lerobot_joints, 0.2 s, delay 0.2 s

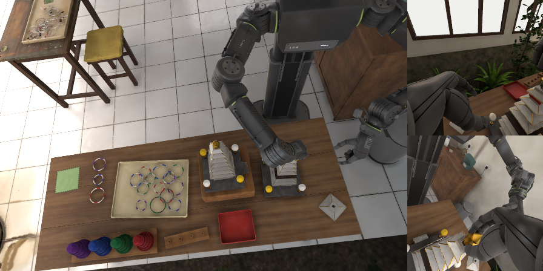R joints 102 26 -112 63 145 -80 -93, 553 -104 1134, 0 0 -100, -51 86 0, 18, tips 12 24 104, 20 54 105, 6 55 105, -9 36 47, -18 35 43. L joints 74 49 -82 112 50 -44 92, 554 61 1116, 3 -64 -77, -100 -6 0, 29, tips 12 -11 105, 12 -67 106, 6 -37 62, -8 -34 55, -18 -33 50. Torso joints 845. Base. Camera 896 -281 2073, -41 -14 -90, -3 99 -14
{"right_j1.pos": 101.7, "right_j2.pos": 25.7, "right_j3.pos": -111.8, "right_j4.pos": 63.1, "right_j5.pos": 144.7, "right_j6.pos": -80.3, "right_j7.pos": -93.4, "right_grip.pos": 22, "right_thumb_x.pos": 12.0, "right_thumb_y.pos": 23.8, "right_thumb_z.pos": 104.1, "right_index_x.pos": 19.6, "right_index_y.pos": 53.7, "right_index_z.pos": 105.0, "right_middle_x.pos": 5.6, "right_middle_y.pos": 55.2, "right_middle_z.pos": 105.1, "right_ring_x.pos": -8.9, "right_ring_y.pos": 36.0, "right_ring_z.pos": 46.6, "right_little_x.pos": -18.3, "right_little_y.pos": 35.0, "right_little_z.pos": 42.7, "left_j1.pos": 74.3, "left_j2.pos": 48.9, "left_j3.pos": -81.9, "left_j4.pos": 112.0, "left_j5.pos": 50.3, "left_j6.pos": -44.5, "left_j7.pos": 91.6, "left_grip.pos": 36, "left_thumb_x.pos": 12.4, "left_thumb_y.pos": -10.6, "left_thumb_z.pos": 104.7, "left_index_x.pos": 12.2, "left_index_y.pos": -67.2, "left_index_z.pos": 105.7, "left_middle_x.pos": 5.7, "left_middle_y.pos": -36.9, "left_middle_z.pos": 62.2, "left_ring_x.pos": -8.0, "left_ring_y.pos": -34.1, "left_ring_z.pos": 55.0, "left_little_x.pos": -18.2, "left_little_y.pos": -32.7, "left_little_z.pos": 50.0, "t1.pos": 845.1, "forward.pos": 0.0, "left.pos": 0.0, "turn_left.pos": 0.0}

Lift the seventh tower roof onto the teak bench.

{"right_j1.pos": 109.0, "right_j2.pos": 28.5, "right_j3.pos": -116.3, "right_j4.pos": 67.8, "right_j5.pos": 149.6, "right_j6.pos": -78.5, "right_j7.pos": -89.3, "right_grip.pos": 4, "right_thumb_x.pos": 12.8, "right_thumb_y.pos": 35.3, "right_thumb_z.pos": 101.0, "right_index_x.pos": 19.0, "right_index_y.pos": 48.4, "right_index_z.pos": 103.6, "right_middle_x.pos": 5.4, "right_middle_y.pos": 48.9, "right_middle_z.pos": 102.8, "right_ring_x.pos": -9.1, "right_ring_y.pos": 36.3, "right_ring_z.pos": 46.3, "right_little_x.pos": -17.8, "right_little_y.pos": 34.5, "right_little_z.pos": 43.1, "left_j1.pos": 76.1, "left_j2.pos": 41.2, "left_j3.pos": -80.9, "left_j4.pos": 111.2, "left_j5.pos": 47.7, "left_j6.pos": -50.6, "left_j7.pos": 96.9, "left_grip.pos": 36, "left_thumb_x.pos": 12.4, "left_thumb_y.pos": -10.7, "left_thumb_z.pos": 104.7, "left_index_x.pos": 12.2, "left_index_y.pos": -67.2, "left_index_z.pos": 105.7, "left_middle_x.pos": 5.7, "left_middle_y.pos": -36.9, "left_middle_z.pos": 61.4, "left_ring_x.pos": -8.0, "left_ring_y.pos": -34.4, "left_ring_z.pos": 55.4, "left_little_x.pos": -18.1, "left_little_y.pos": -32.6, "left_little_z.pos": 49.4, "t1.pos": 844.9, "forward.pos": -0.1, "left.pos": 0.0, "turn_left.pos": 0.0}
